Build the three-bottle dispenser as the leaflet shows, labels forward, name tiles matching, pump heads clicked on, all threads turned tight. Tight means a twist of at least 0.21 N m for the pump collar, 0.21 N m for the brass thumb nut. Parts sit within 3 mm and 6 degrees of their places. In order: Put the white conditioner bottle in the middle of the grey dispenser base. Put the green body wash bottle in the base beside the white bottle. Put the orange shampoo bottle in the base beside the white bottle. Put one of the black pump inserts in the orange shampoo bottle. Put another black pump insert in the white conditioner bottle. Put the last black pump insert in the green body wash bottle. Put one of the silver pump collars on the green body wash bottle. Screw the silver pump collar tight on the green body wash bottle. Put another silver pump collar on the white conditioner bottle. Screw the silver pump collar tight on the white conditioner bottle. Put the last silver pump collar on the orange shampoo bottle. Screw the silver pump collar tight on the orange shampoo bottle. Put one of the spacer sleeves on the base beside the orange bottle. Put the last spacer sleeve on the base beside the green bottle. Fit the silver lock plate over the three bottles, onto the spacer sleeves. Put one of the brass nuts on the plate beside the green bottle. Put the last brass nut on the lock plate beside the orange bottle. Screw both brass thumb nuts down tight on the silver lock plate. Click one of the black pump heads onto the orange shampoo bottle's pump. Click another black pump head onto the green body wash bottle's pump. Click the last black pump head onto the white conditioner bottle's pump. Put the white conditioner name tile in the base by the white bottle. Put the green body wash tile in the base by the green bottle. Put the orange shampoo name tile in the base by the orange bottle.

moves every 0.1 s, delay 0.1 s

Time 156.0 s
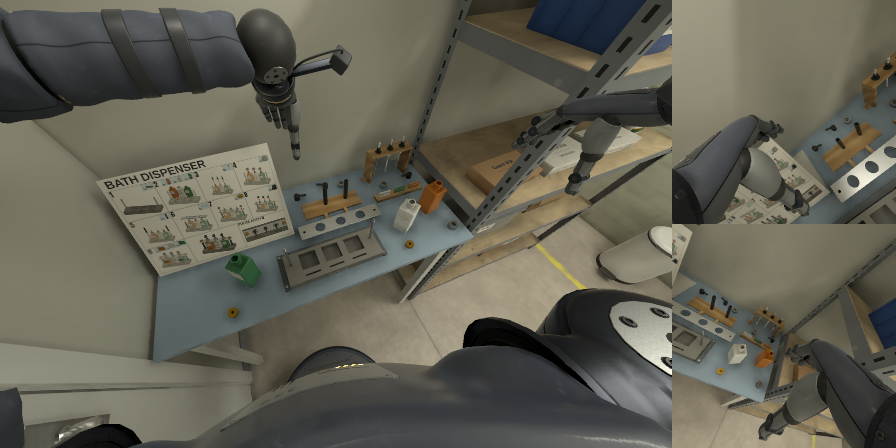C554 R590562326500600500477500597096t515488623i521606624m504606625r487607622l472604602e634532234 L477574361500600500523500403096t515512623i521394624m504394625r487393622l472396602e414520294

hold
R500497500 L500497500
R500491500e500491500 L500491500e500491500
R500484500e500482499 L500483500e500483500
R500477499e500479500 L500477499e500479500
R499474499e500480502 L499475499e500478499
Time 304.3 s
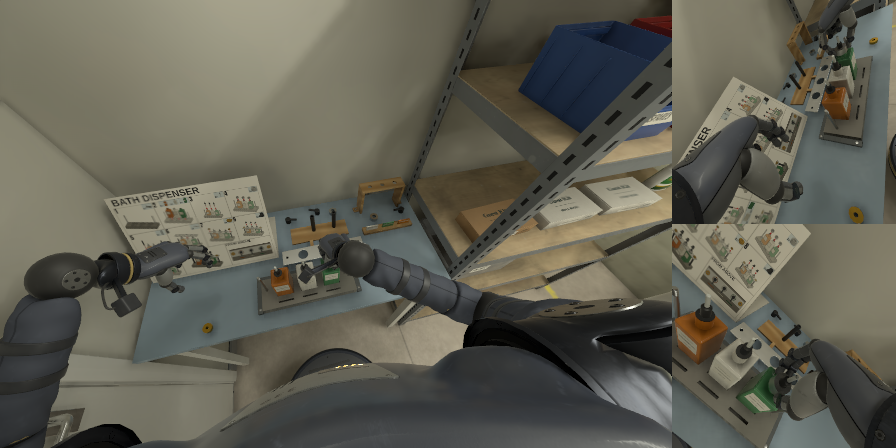C554 R497649322499600500462500592022t510529624i525566625m507566625r491540559l479540554e583622278 L414630304500600500448500415062t515492625i524415625m506415625r490460566l479461560e390609211

R501500500500514499500
R501500499500510500500t513533487l500501498
hold
Rt516533487r499501499l500501499
hold
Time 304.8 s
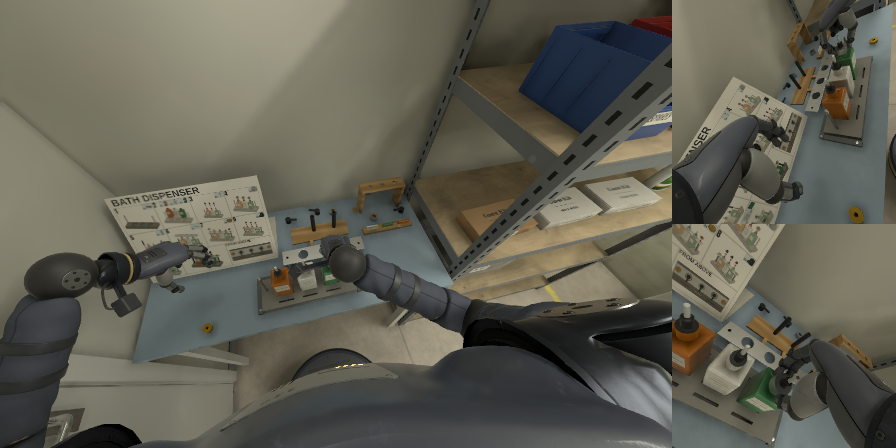C554 R497649322499600500477500597021t508529623i525565625m506566625r491541557l479541551e577625275 L414630304500600500448500415062t515492625i524415625m506415625r490460566l479461560e390609211

hold
Ri496481493m500488494r500501499
hold
R499500500t507520493i497488496m500493497
Rt501503500i499498500m500499500r500499500
Rt500499500i500501500m500501500
Rt500497500i500502500m500503500
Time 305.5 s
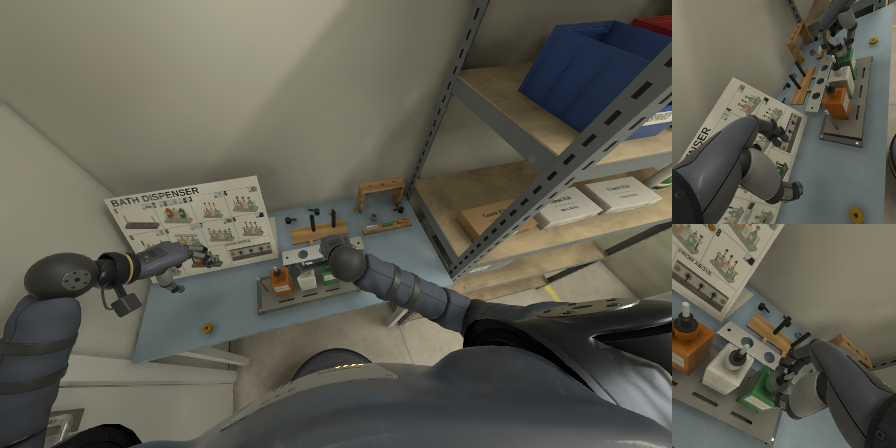C554 R497649322500600500477500597022t513528624i525569626m505563624r490542556l478542551e577625275 L414630304500600500448500415062t515492625i524415625m506415625r490460566l479461560e390609211

Rt500497500i500503500m500504500
Rt501494500i500506500m500507501r500500502l500499501
Rt501493500i499505500m500507501r500499504
Rt502495500i499501500m501505501r500501505l501498505
Rt501498500m501503500r500499506l500499503
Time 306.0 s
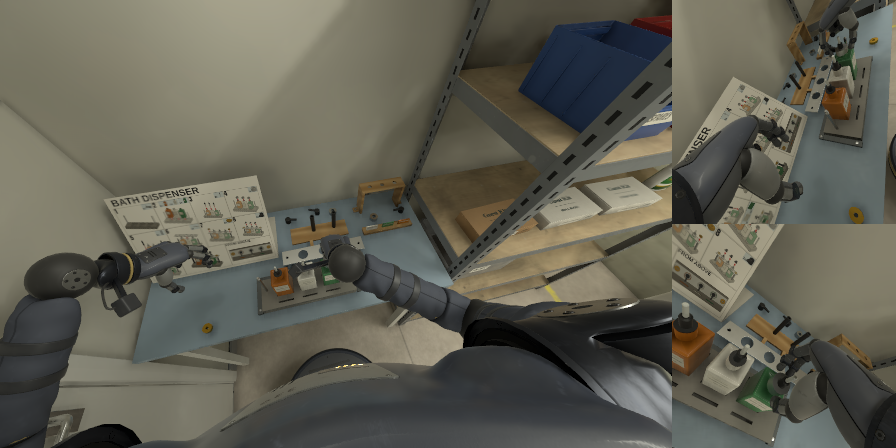C554 R497649322500600500478500597036t514521624i525575626m505571625r490541559l478541552e577625275 L414630304500600500448500415062t515492625i524415625m506415625r490460566l479461560e390609211

Rt501500500l501498504
R500500500500491500500r500498503l500499504
R499500501500469500500r500500502e531481519
R500499501501459500500t500507500i499492500m500494500r500500502l500500503
R502499501500475500500t500512500i500487500m500488500r500500502
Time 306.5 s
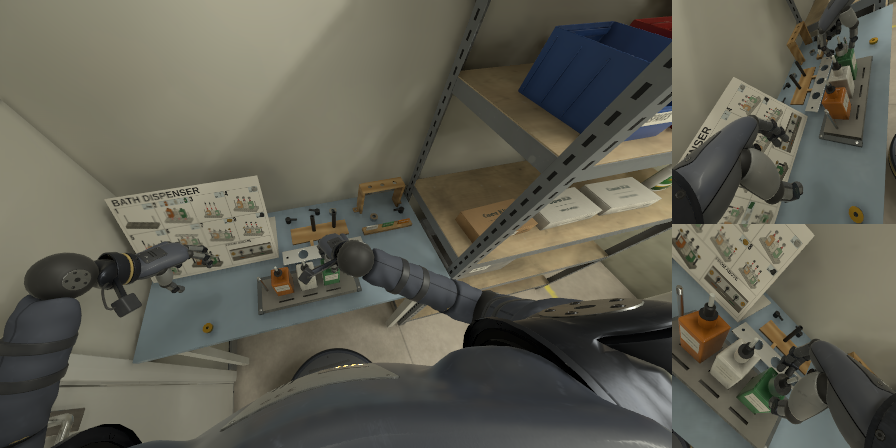C554 R497649322501600500450500587037t515521624i524573626m506573625r490540564l478539558e583622279 L414630304500600500448501415062t515492625i524415625m506415625r490460566l479461560e390609211

Rt500512500i500488500
R499500499500499501500t501503499i500497499m500500499
Rt502516495i498492496m500498497r500501498l500501498
Rt503525491i497488495m499494496r500500497l501500497
R501500500500502500500t503523492l501501497
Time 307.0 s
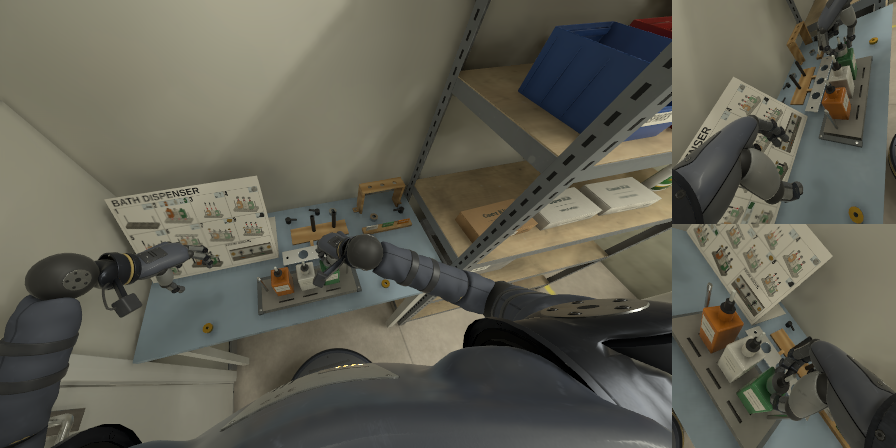C554 R497649322500600500439500579024t515527624i524567626m506565624r490540565l478539558e589618283 L414631304500600500448500415062t515492625i524415625m506415625r490460566l479461560e390609211

R501500500500508500500t503522493i497484495m500491497r500500497l501501497
R500499500500513500500i498483495r500500497
R500499500500514500500t504523493i498482495m500490497l500500498
R500500500500514500500t506527490i497481494m499489496r500500497l500500498
R500500500500514500500t507530488i496481494m499487495l500500498
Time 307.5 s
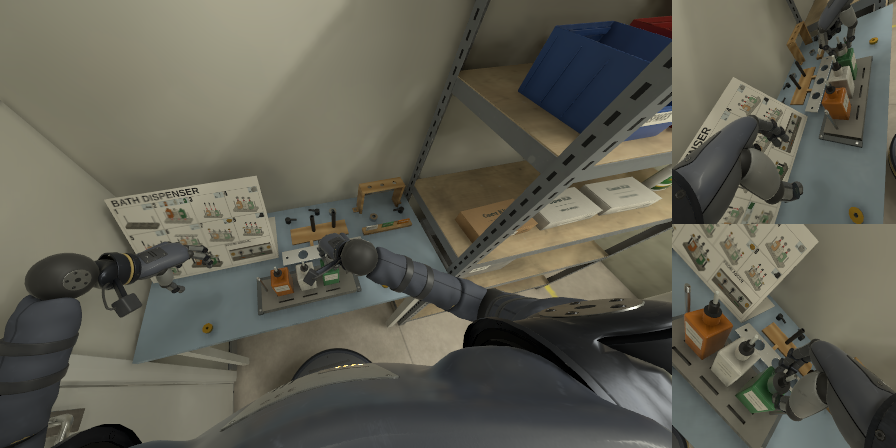C554 R497649322500600500454500589023t512528624i525566626m506565624r490540561l479540555e585621279 L414630304500600500448500415062t515492625i524415625m506415625r490460566l479461560e390609211

R500500500500515500500t509532487i496481493m500486494r500501497l500501498
R501500500500515499500l500501498
R501500499500512499500t512532487r500501498
R500500499500507500500
Rt515532487r499501499l500501499
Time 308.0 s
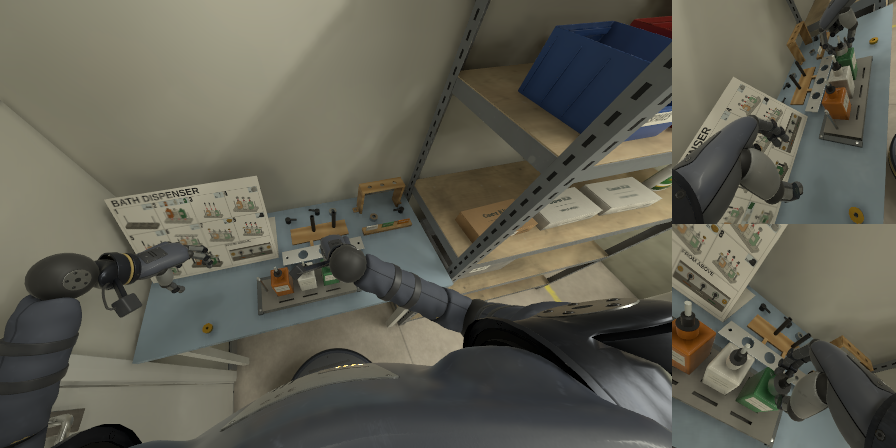C554 R497649322500600500477500597021t508528623i525565625m507565624r491541557l479541552e578625275 L414630304500600500448500415062t515492625i524415625m506415625r490460566l479461560e390609211

hold
Rt516532487r499501499
hold
hold
Rt514532487i495480493m498487495r500501499
hold
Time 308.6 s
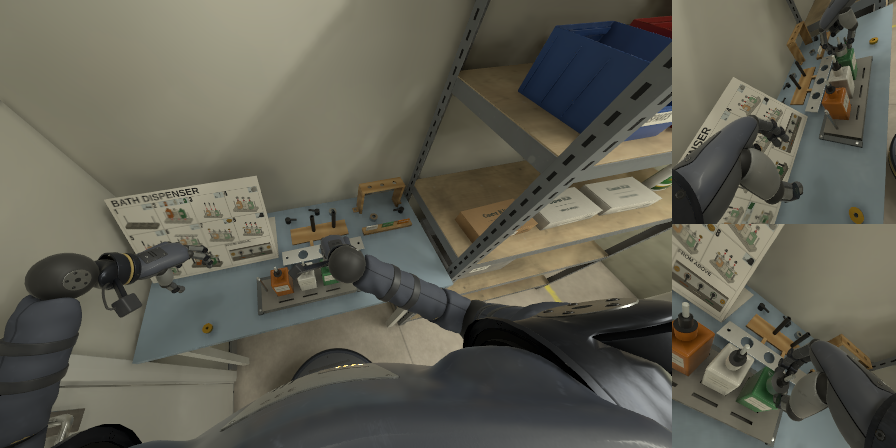C554 R497649322500600500478500597021t511528624i525565625m507564624r490542556l478542551e577625275 L414630304500600500448500415062t515492625i524415625m506415625r490460566l479461560e390609211

hold
R500500500t513532486i496478492m500493497
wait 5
Rt508520494i498486496m500496499
Rt501503500i500497500m500499500
Rt500499500i500501500m500501500
Rt500498500i499502500m500503500
Rt501497500i499504500m500504500
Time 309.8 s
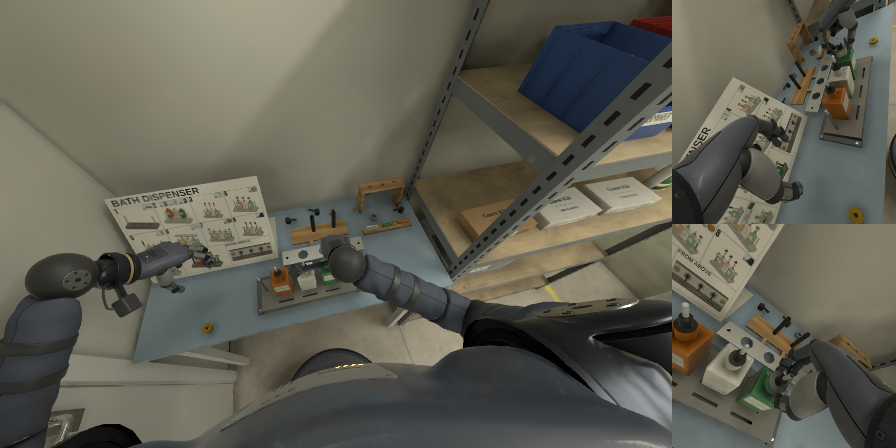C554 R497649322500600500478500597023t513527624i524569626m506562624r490543556l478542551e577625275 L414630304500600500448500415062t515492625i524415625m506415625r490460566l479461560e390609211

Rt501494499i500506499m500507500r500499501l500499501
Rt502493500m500508501r500499502
Rt501496500i500502499r500499505l500499504
Ri500499500m501504501r500499504l501498506
Rr500499507
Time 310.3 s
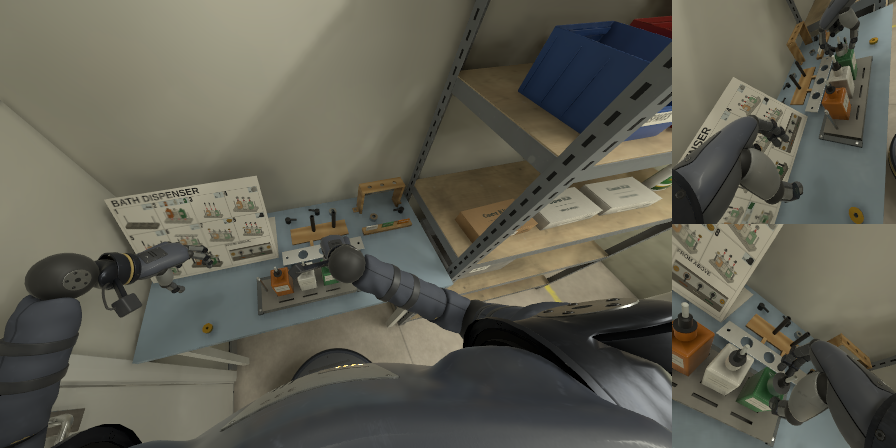C554 R497649322500600500478500598037t515520624i524574625m506571625r490541559l478541553e577625275 L414630304500600500448500415062t515492625i524415625m506415625r490460566l479461560e390609211

R500500500500495500500l500500503e506496506
R500500500500482500500m500501500r500499505l500500502e519490513
R500499501500472500500r500500502l500500502
R500499501500469500500l501499502
R500499501500473500500t500506501i500493500m500494501
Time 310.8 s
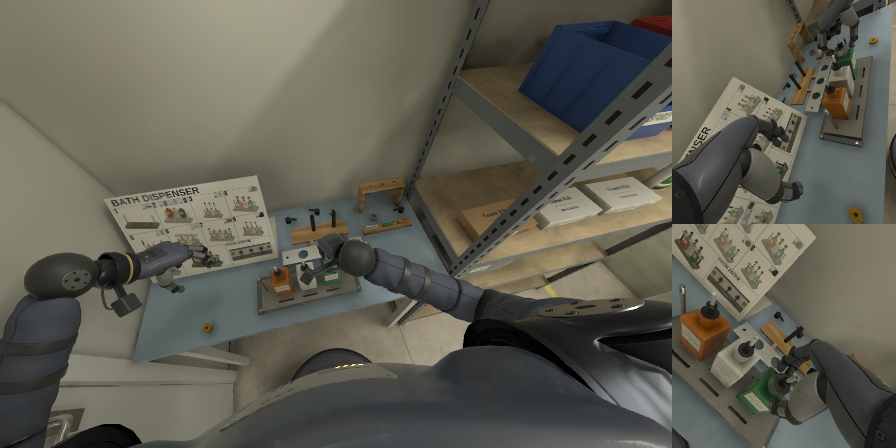C554 R497649322500600500450500587037t515520624i524573625m506573625r490540566l478540559e584621279 L414630304500600500448500415062t515492625i524415625m506415625r490460566l479461560e390609211

R500500500500485501500t500511501i500488500m500489501
Rt500511500i500487500m500488500
R500499499t501504499i500498499m500499499
Rt502517495i498494497m500496497r500500498l500500498
Rt504530489i498488495m499491495r500500497
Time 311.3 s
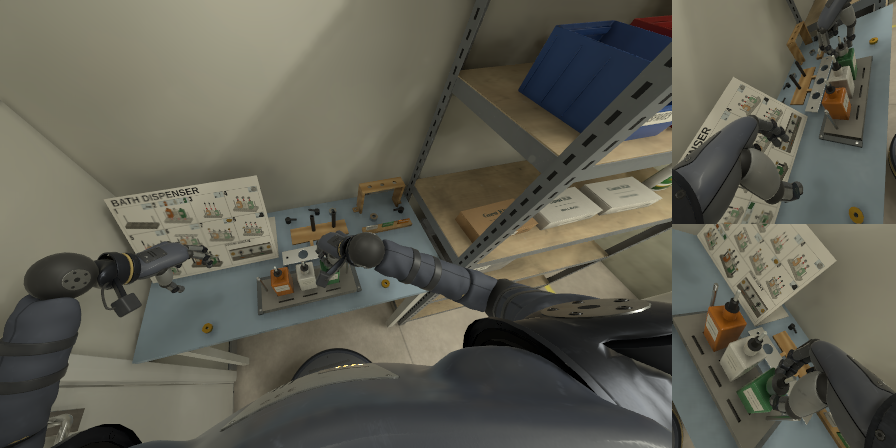C554 R497649322500600500435500576026t514525625i524566626m506565626r490540566l479539559e590617283 L414630304500600500448500415062t515492625i524415625m506415625r490460566l479461560e390609211

Rt504533487i497483494m499487494l501500497
Rt504532487i497480493m499484493r500500497
Ri497479493r500500497l501501497
R500500500m500485494
Rt504526491i498482495m500489496r500500497l500500498
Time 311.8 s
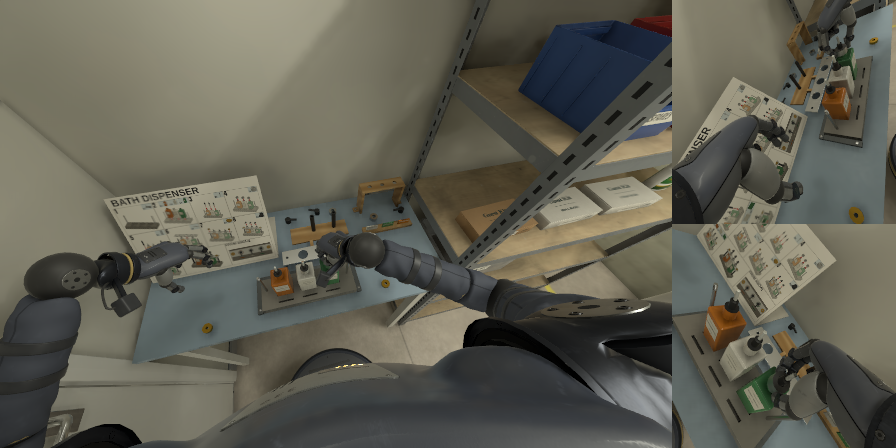C554 R497649322500600500435500576022t514529624i524567625m505564625r490540561l479540555e590617283 L414630304500600500448500415062t515492625i524415625m506415625r490460566l479461560e390609211

Rt504522493i497485496m500491497l500500498
Rr500501497l500500498
R500499500500502500500i497484495l500501498
R500500500500506500500
R500500500500510500500r500501498l500501499
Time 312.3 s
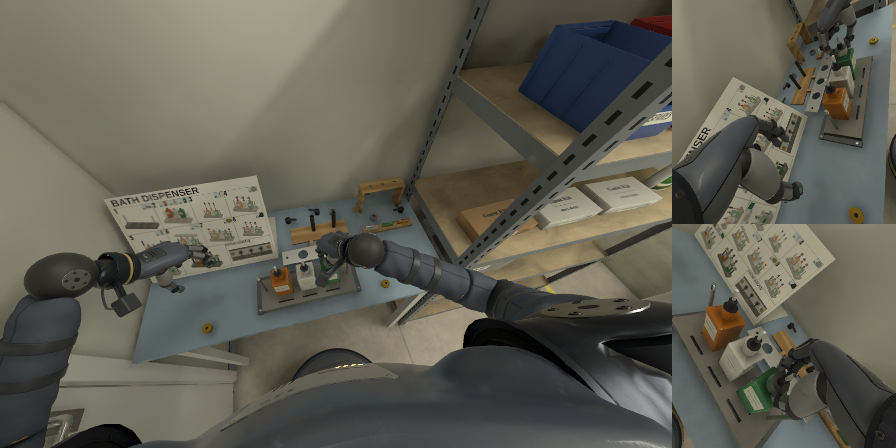C554 R497649322500600500437500577022t514528624i525567626m506564625r490541558l479540552e590617283 L414630304500600500448500415062t515492625i524415625m506415625r490460566l479461560e390609211

R500499499500511500500t504526491i497483495m500490496l500501499
R500500499500511499500t506529489i496482494m500488495
R500500500500512499500t508533487i496480493m500486494r499501499
R500500500500512500500
R500500500500498500500t511532487
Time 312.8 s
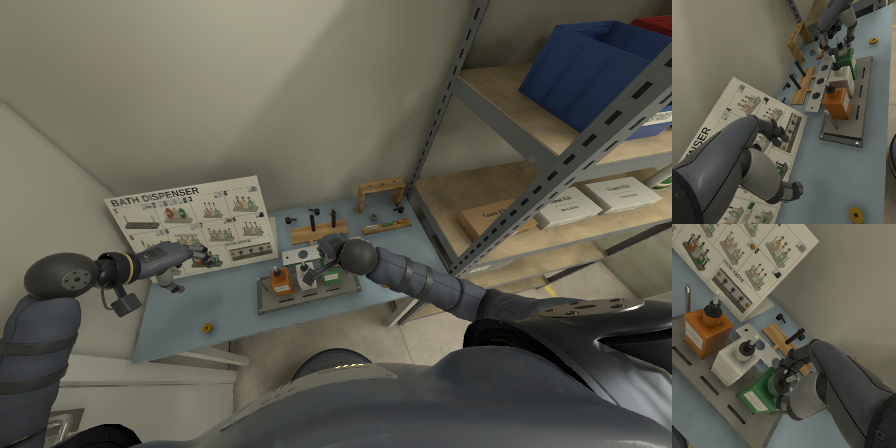C554 R497649322500600500454500589021t509528624i525565626m506564625r490542556l478542551e585621279 L414630304500600500448500415062t515492625i524415625m506415625r490460566l479461560e390609211

Rt513533487r500501500
hold
hold
hold
Rt510527490i497485494m499489495
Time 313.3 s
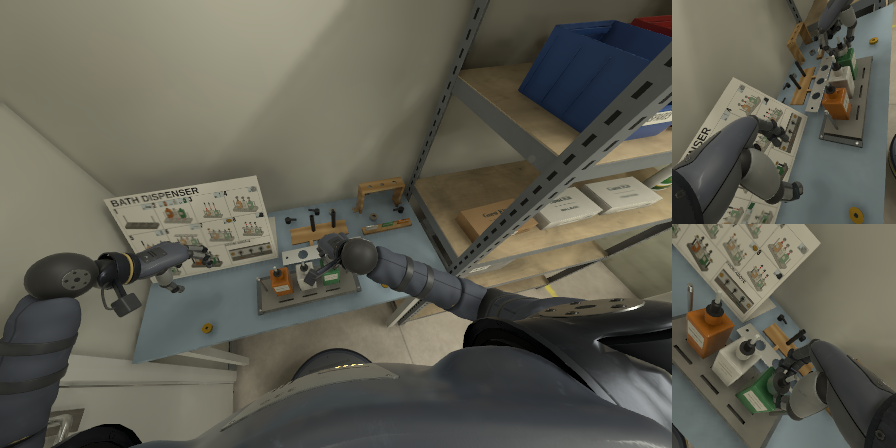C554 R497649322500600500450500587021t511528624i525565626m506564625r490543556l478542551e585621280 L414630304500600500448500415062t515492625i524415625m506415625r490460566l479461560e390609211

Rt504511497i499494498m500496498
Rt500499500i500501500m500501500
Rt500498500i500502500m501502500
Rt500497500i500503500m500503500
Rt500497500i500504500m500504500
Rt503490500i499510500m500510500r500500503l500499503
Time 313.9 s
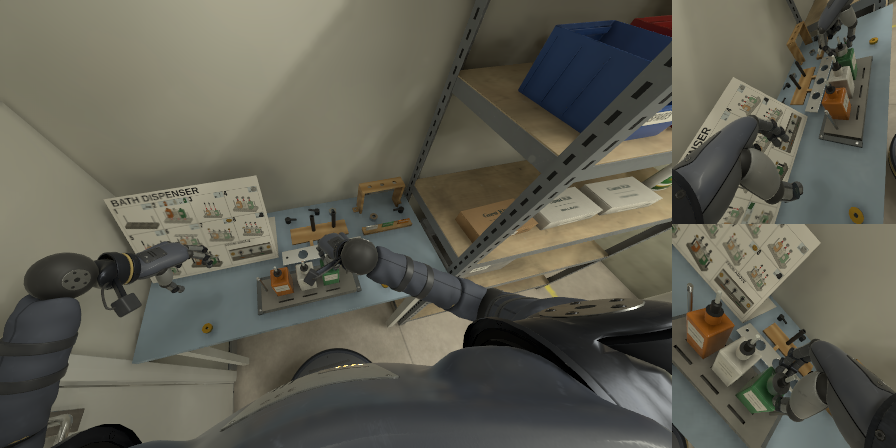C554 R497649322500600500450500587027t510525624i525568625m506566625r490543556l478542551e585621280 L414630304500600500448500415062t515492625i524415625m506415625r490460566l479461560e390609211

Rt504492500i499507500m500508500r500499504
Rt504495500r500496505l501498506
Rr500498505
R500498500t501501500r500500504l500500503
R500486500r500501503l500500502
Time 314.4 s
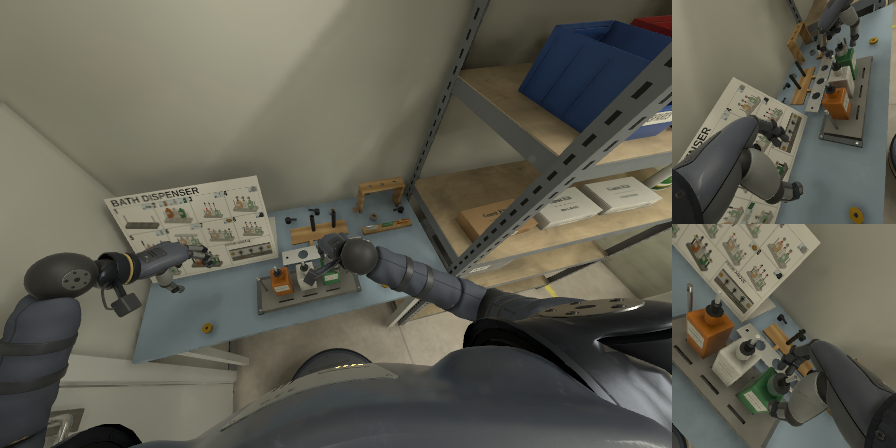C554 R497649322500600500451500587044t514517624i524576625m506575625r490540562l479539557e585621280 L414630304500600500448500415062t515492625i524415625m506415625r490460566l479461560e390609211

R501472501500501500500r500500502l500500502
R504466506500506500500r500500502
R510468514500511500500t500499500i500501500m500501500r500500502
R518486526500518500500r500500501
R524507537500525500500m500501500
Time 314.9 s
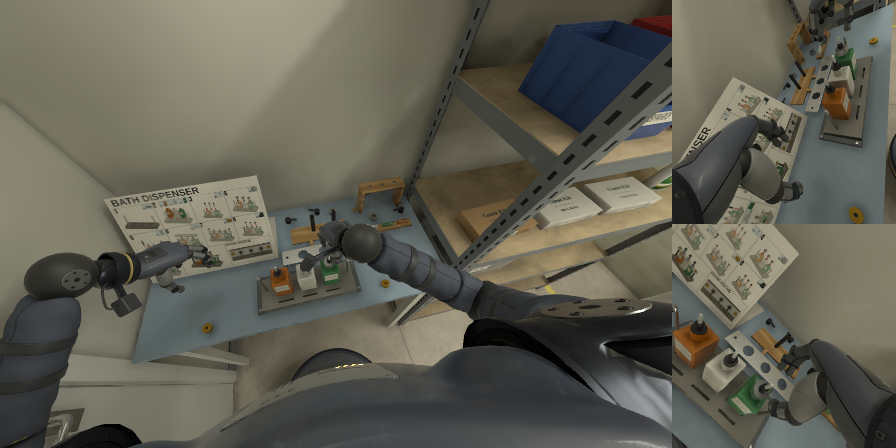C554 R499635325500600500458500591043t515518624i524576625m506576625r490541565l478539559e581620284 L414630304500600500448500415062t515492625i524415625m506415625r490460566l479461560e390609211

R528518541500528499500e499501500
R528521540500528499500
R528522540500527500500
R527522540501527500500
R527522540501528499500
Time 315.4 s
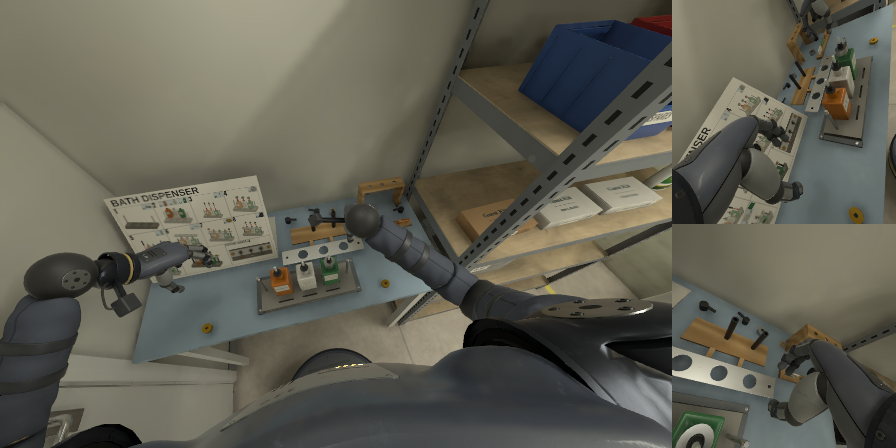C554 R514643346500600499508501600045t515517624i524577625m506576625r490541566l478539559e579621284 L414630304500600500448500415062t515492625i524415625m506415625r490460566l479461560e390609211

R527521540501528499500
R527521541501527500500
R527522541501527500500e481495517
R527522540501528500500
R527522539501527500500
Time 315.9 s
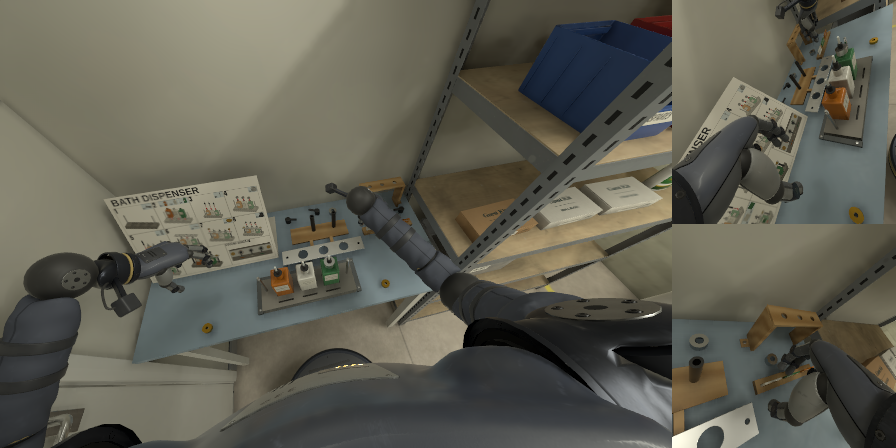C554 R529656368500600500557500582045t515517624i524577625m506577625r490541566l478539559e570621290 L414630304500600500448500415062t515492625i524415625m506415625r490460566l479461560e390609211

R522523534500524500500
R518524528500521499500
R511524518501516499500
R505522509501511500500
R502513503501505500500
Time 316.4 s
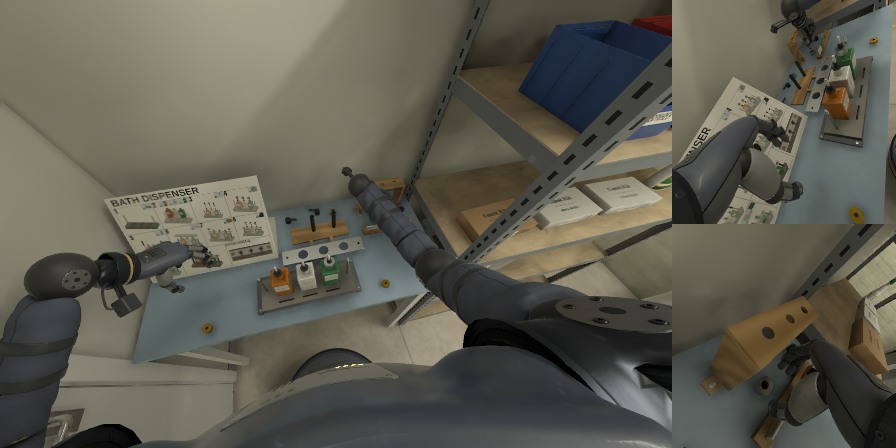C554 R540669385500600499586500551045t515517624i524577625m506577625r490541566l478539559e557615300 L414630304500600500448500415062t515492625i524415625m506415625r490460566l479461560e390609211

R501504500
hold
hold
R499510502
R498519503
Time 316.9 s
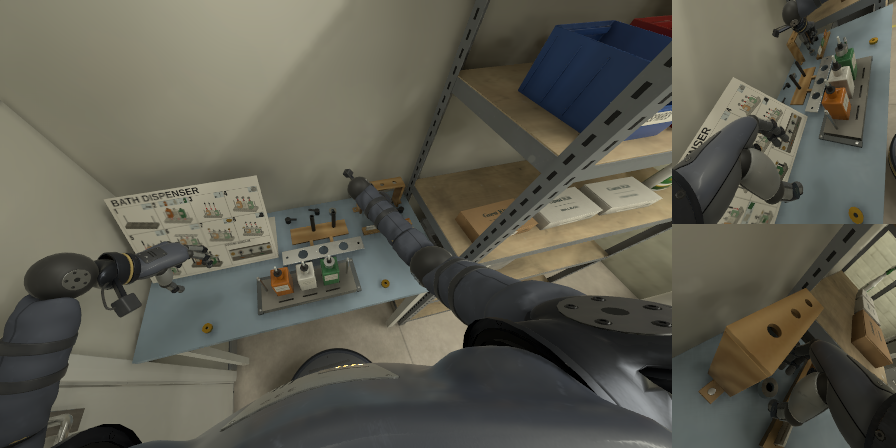C554 R540672386500600500588500547045t515517624i524577625m506577625r490541566l478539559e555614302 L414630304500600500448500415062t515492625i524415625m506415625r490460566l479461560e390609211

R498519502
R499514501
R500508500
hold
hold
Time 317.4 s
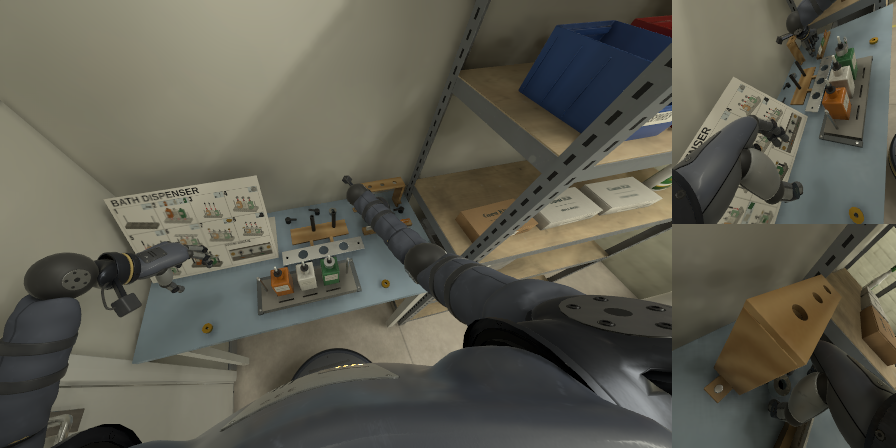C554 R540680386500600500588500547045t515517624i524577625m506577625r490541566l478539559e551613303 L414630304500600500448500415062t515492625i524415625m506415625r490460566l479461560e390609211

Rt500504500i499496500m500496500
Rt500512500i499488500m500488500
Ri500488500
Rt500511500i500487500m500488500
Rt500501500i500499500m500499500
